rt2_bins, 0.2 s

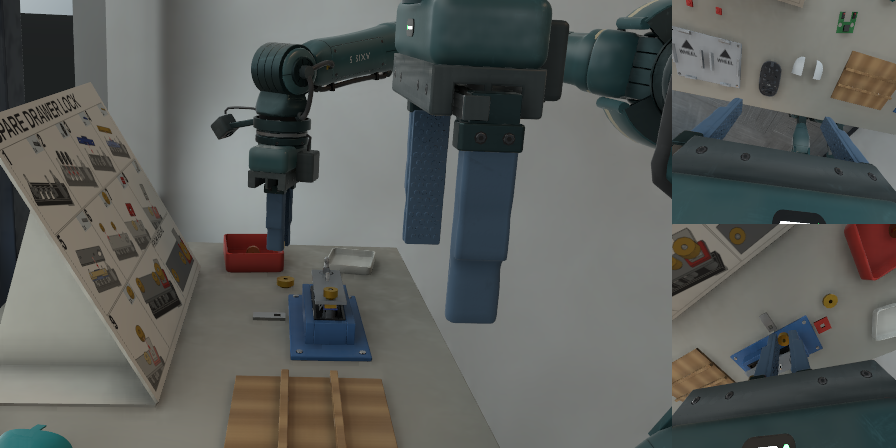R 516 -243 94, 0 0 -100, -30 -95 0, 15. L 438 342 253, 0 0 -100, 0 -100 0, 110. Base. Camera 521 709 360, -8 -97 -25, -100 7 5

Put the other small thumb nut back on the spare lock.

0 117 135 133 128 128 156 232 128 128 128 128 128 128 0 128 128 128
